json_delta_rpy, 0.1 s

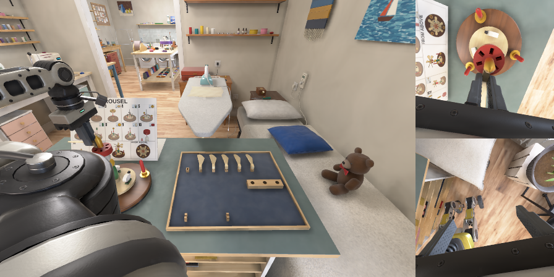R 300 -320 454, 0 0 -100, 0 -100 0, 110. L 85 653 235, 2 2 -100, -70 -72 -3, 11. Base. Head 50 34. Camera 97 68 538, 53 63 -56, 77 -64 0

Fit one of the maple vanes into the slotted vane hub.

{"left": {"position": {"x": 0.0, "y": 0.0, "z": -2.0}, "grip": 0.00}}
